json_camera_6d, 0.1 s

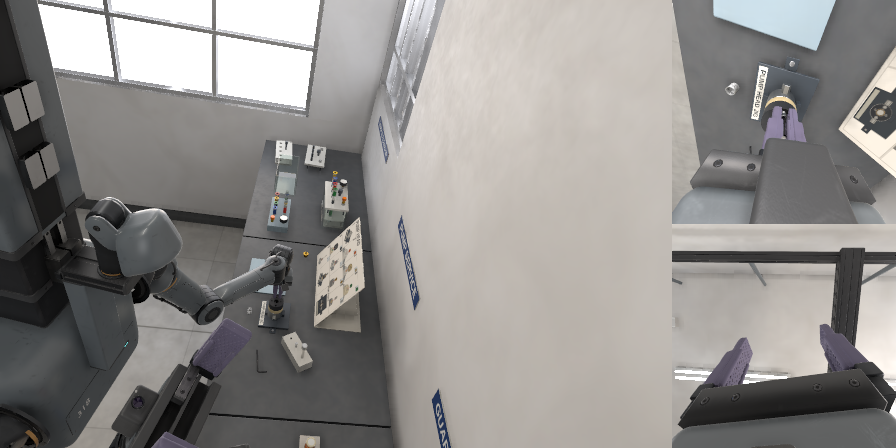R -103 130 342, 53 -62 -58, 19 -58 80, 94. L -229 274 1680, -17 77 62, 98 7 18, 8. Base. Camera 1398, 17 -77 -62
{"right": {"position": [-0.103, 0.130, 0.342], "rotation": [0.825, 0.533, 0.189, 0.190, -0.576, 0.795], "gripper": 0.094}, "left": {"position": [-0.229, 0.274, 1.680], "rotation": [-0.097, -0.636, 0.766, 0.981, 0.069, 0.181], "gripper": 0.008}, "base": [0.000, 0.000, 0.000]}

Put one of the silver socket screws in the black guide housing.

{"right": {"position": [-0.103, 0.130, 0.342], "rotation": [0.825, 0.533, 0.189, 0.190, -0.576, 0.795], "gripper": 0.094}, "left": {"position": [-0.230, 0.274, 1.680], "rotation": [-0.097, -0.635, 0.766, 0.981, 0.069, 0.182], "gripper": 0.020}, "base": [0.000, 0.000, 0.000]}
